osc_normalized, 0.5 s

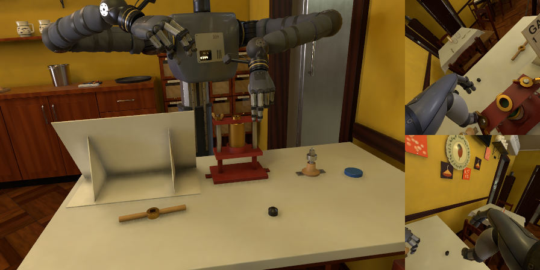R 528 -244 435, 20 54 -82, 93 15 33, 59, tips 15 10 124, 24 84 125, 6 84 125, -10 40 66, -22 39 60. L 467 2 230, -1 0 -100, -90 44 1, 48, tips 4 -16 123, 23 -78 125, 6 -79 126, -10 -40 66, -21 -39 59. Camera 1201 -458 465, -89 33 -33, 37 93 -6

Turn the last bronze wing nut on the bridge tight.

[-0.002, -0.002, 0.000, 0.000, 0.000, 0.000, -0.23, 0.000, 0.000, 0.000, 0.000, 0.000, 0.000, 0.000, 0.000, 0.000, 0.000, 0.000, 0.000, 0.000, 0.000, 0.000, 0.045, 0.056, -0.004, 0.011, -0.007, -0.011, 0.32, 0.038, -0.007, -0.002, 0.000, 0.000, 0.000, 0.000, 0.000, 0.000, 0.000, 0.000, 0.000, 0.000, 0.000, 0.000]
